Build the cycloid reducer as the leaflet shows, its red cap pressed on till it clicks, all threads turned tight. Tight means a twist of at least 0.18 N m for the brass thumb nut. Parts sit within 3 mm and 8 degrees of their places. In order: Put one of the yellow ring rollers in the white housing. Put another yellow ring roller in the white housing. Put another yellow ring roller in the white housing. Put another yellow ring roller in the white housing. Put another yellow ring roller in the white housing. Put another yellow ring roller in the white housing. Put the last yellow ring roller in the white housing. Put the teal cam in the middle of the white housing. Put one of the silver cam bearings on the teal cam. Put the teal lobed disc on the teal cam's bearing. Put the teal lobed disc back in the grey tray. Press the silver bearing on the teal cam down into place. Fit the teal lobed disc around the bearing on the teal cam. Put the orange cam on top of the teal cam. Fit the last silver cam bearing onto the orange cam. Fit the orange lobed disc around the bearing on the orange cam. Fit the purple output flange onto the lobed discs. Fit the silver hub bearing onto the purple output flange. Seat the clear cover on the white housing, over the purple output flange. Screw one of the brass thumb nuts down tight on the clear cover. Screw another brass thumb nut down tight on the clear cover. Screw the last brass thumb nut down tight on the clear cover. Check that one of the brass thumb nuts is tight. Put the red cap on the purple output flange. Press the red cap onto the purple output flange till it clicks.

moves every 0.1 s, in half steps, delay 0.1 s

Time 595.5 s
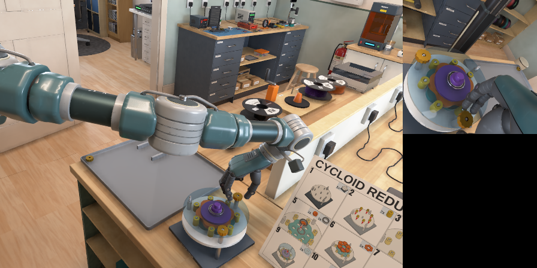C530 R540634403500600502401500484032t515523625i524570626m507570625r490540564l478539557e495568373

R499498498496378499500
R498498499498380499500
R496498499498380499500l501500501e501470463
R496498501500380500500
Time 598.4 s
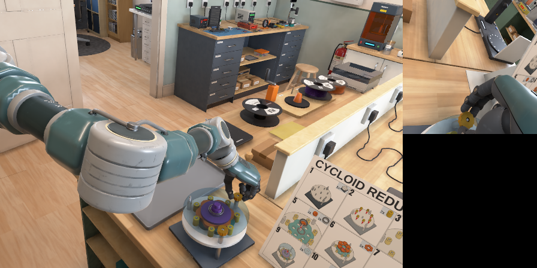C530 R540634403500600500599500512018t514530624i524562626m506564625r490540564l479539558e481559328

R500496500498620499500r500500497l501500498
R501496498499624498500l500500498
R501496498499624498500r500500497l500500498
R499496498500624500500e529504600
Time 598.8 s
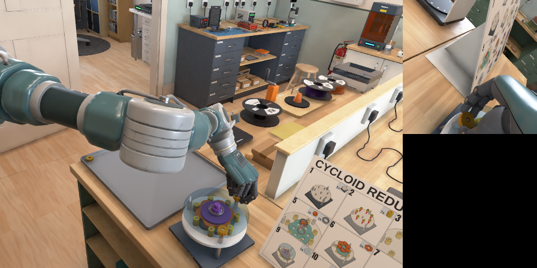C530 R540635403500600500578500438018t514530624i524561625m506563625r491540561l479540556e490557346

R499496498500624500500t504522493r500500497l500500498
R499494498500624500500
R499494498500624500500t505522493r499501498l500501498
R499496498501624498500
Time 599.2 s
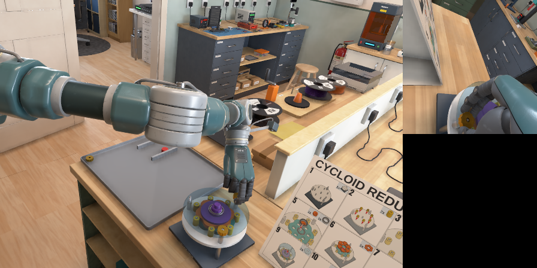C530 R540635403500600500502500400017t513530624i524561625m506563625r491540558l479540553e495559365

R496496499501624498500
R496494499502624499500t506521493r500502499l500501499
R496496499502624499500
R496496499501624498500
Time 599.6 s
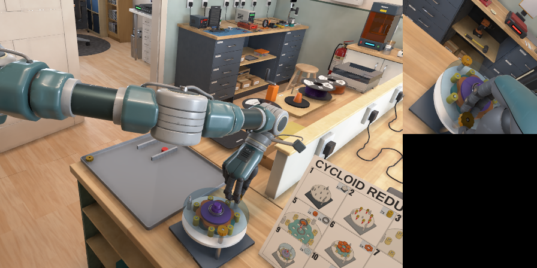C530 R540635403500600500424500434017t514530624i524562625m506563625r490541557l478541552e495565375

R496496499501624498500
R494498498502624499500
R494498498502624499500e489496401
R496498499501624498500
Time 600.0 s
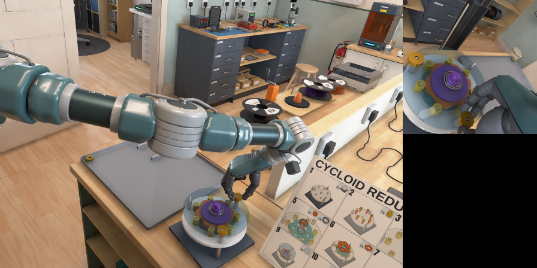C530 R540635403500600500401500516017t515530624i524562626m506563625r490542556l478541551e495569368

R494498500501624498500
R494498500503622497500
R496498501503604497500
R495498503502580499500
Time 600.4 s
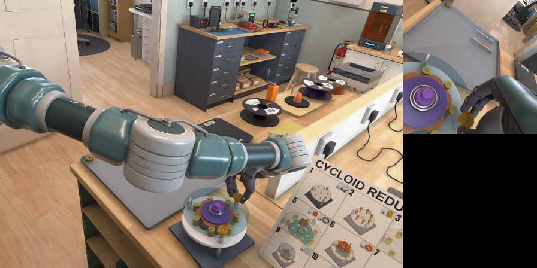C530 R540635403500600499449500586017t515530624i524562626m506563625r490542556l478541551e488566343

R495498503501554498500
R495498503501534498500
R495498503501516498500
hold
